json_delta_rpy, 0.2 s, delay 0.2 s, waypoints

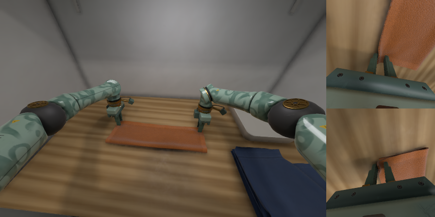R 609 -160 799, -14 1 -99, -99 1 14, 20. L 623 295 797, -14 0 -99, -99 1 14, 19. Base. Head 5 41. Camera 180 7 1308, 75 6 -66, 8 -100 0

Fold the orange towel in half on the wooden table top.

{"right": {"position": {"x": -3.8, "y": 0.6, "z": 0.8}, "rotation": {"roll": 0.0, "pitch": -0.1, "yaw": 0.1}, "grip": 0.11}, "left": {"position": {"x": -4.4, "y": 0.3, "z": -0.1}, "rotation": {"roll": 0.0, "pitch": -0.2, "yaw": 0.1}, "grip": 0.12}, "base": {"forward": 0.4, "left": 0.0, "turn_left": 0.0}}
